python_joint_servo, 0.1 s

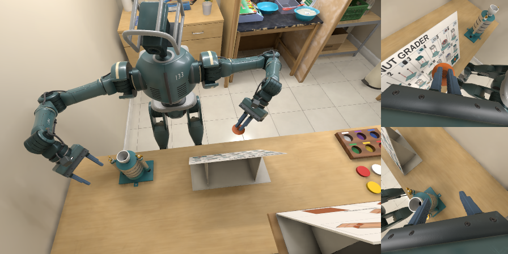R joints 101 71 -83 94 -68 83 -35, 488 -322 321, 24 44 -87, 88 -48 0, 70. L joints 107 99 -90 126 -60 70 -33, 352 301 301, 32 -57 -75, -87 -50 1, 13. Torso joints 412. Base. Camera 783 64 983, -56 2 -83, 12 99 -6
right.servo_j([1.758, 1.231, -1.445, 1.646, -1.181, 1.441, -0.612])
right.gripper.move(0.070)
left.servo_j([1.871, 1.737, -1.576, 2.206, -1.046, 1.224, -0.573])
left.gripper.move(0.013)
torso.move(0.412)
base.move(0.000, 0.000, 0.000)

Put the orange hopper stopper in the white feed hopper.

right.servo_j([1.758, 1.230, -1.445, 1.645, -1.180, 1.440, -0.612])
left.servo_j([1.843, 1.623, -1.550, 2.311, -1.074, 1.142, -0.446])
left.gripper.move(0.000)
